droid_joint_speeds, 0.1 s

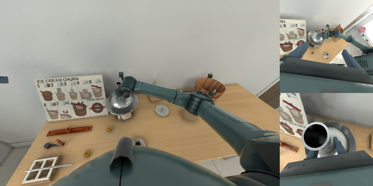R joints 61 13 -73 89 -143 69 43, 554 55 985, 53 30 -79, 49 -87 0, 47. L joints -1 66 46 118 -57 87 -2, 351 329 1273, 45 -76 -46, -68 -63 38, 110. Torso joints 482. Base. Head -8 44. Camera 111 -11 1414, 71 -10 -69, -14 -99 0

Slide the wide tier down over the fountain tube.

[0.00, 0.00, 0.00, -0.01, -0.01, -0.01, 0.00, 0.43, 0.00, 0.00, 0.00, 0.00, 0.00, 0.00, 0.00, 0.00, 0.000, 0.000, 0.000, 0.00, 0.00, 0.00]
